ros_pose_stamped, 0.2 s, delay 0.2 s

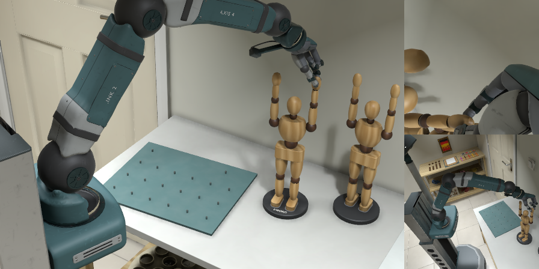R 730 -38 408, 23 -41 -88, 87 49 0, 3, tips 15 34 124, 16 60 126, 7 43 71. Camera -395 -1052 1194, 51 67 -54, 80 -60 0
pose: {position: {x: 0.7304, y: -0.0378, z: 0.4080}, orientation: {x: 0.488, y: 0.838, z: -0.121, w: 0.210}}
gripper: {position: 0.0027}
thumb: {thumb_x: 0.0153, thumb_y: 0.0342, thumb_z: 0.1244}
index: {index_x: 0.0156, index_y: 0.0603, index_z: 0.1257}
middle: {middle_x: 0.0067, middle_y: 0.0435, middle_z: 0.0713}

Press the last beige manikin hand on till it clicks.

pose: {position: {x: 0.7305, y: -0.0379, z: 0.4079}, orientation: {x: 0.488, y: 0.838, z: -0.121, w: 0.210}}
gripper: {position: 0.0002}
thumb: {thumb_x: 0.0162, thumb_y: 0.0416, thumb_z: 0.1226}
index: {index_x: 0.0165, index_y: 0.0533, index_z: 0.1237}
middle: {middle_x: 0.0067, middle_y: 0.0436, middle_z: 0.0669}
